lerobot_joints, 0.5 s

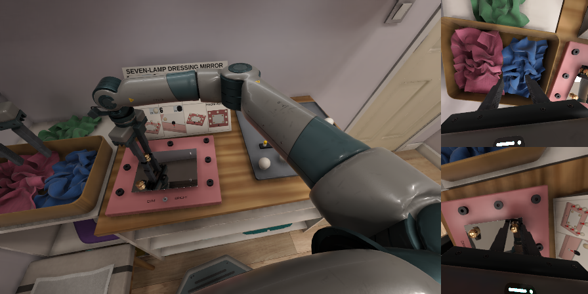R joints 87 0 -91 79 -93 88 -162, 600 119 57, 0 0 -100, 87 -49 0, 33. L joints 83 57 -70 96 87 -104 44, 611 413 155, 0 0 -100, 12 -99 0, 60. Torso joints 644. Base. Head -19 49. Camera 130 -23 566, 62 -21 -76, -33 -95 0
{"right_j1.pos": 86.5, "right_j2.pos": -0.1, "right_j3.pos": -91.3, "right_j4.pos": 78.5, "right_j5.pos": -93.3, "right_j6.pos": 87.9, "right_j7.pos": -162.0, "right_grip.pos": 26, "left_j1.pos": 82.9, "left_j2.pos": 57.3, "left_j3.pos": -70.5, "left_j4.pos": 95.8, "left_j5.pos": 87.2, "left_j6.pos": -103.8, "left_j7.pos": 44.3, "left_grip.pos": 47, "t1.pos": 643.9, "forward.pos": 0.0, "left.pos": 0.0, "turn_left.pos": 0.0, "pan.pos": -19.0, "tilt.pos": 49.1}

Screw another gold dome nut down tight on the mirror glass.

{"right_j1.pos": 86.4, "right_j2.pos": -0.2, "right_j3.pos": -91.2, "right_j4.pos": 78.3, "right_j5.pos": -93.4, "right_j6.pos": 88.2, "right_j7.pos": -150.5, "right_grip.pos": 0, "left_j1.pos": 82.9, "left_j2.pos": 57.3, "left_j3.pos": -70.5, "left_j4.pos": 95.8, "left_j5.pos": 87.2, "left_j6.pos": -103.8, "left_j7.pos": 44.3, "left_grip.pos": 47, "t1.pos": 643.9, "forward.pos": 0.0, "left.pos": 0.0, "turn_left.pos": 0.0, "pan.pos": -18.9, "tilt.pos": 49.1}
